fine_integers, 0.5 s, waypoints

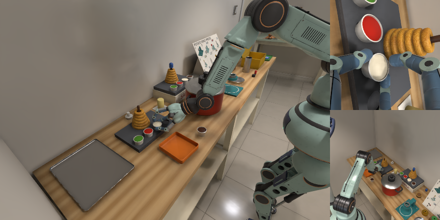R 583 412 53, 72 46 -51, 68 -59 43, 34, tips 0 -30 146, 13 8 141, -26 15 147. Base. Camera 143 879 545, 53 -64 -55, -79 -61 -5
58268,41162,5270,-23204,-14156,-15380,3418,0,-2968,14635,1338,782,14146,-2597,1519,14683,0,0,0

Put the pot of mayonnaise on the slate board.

58266,41158,4994,-23203,-14155,-15385,4167,0,-3426,14630,1742,1036,14197,-3006,1764,14695,-14,-29,0
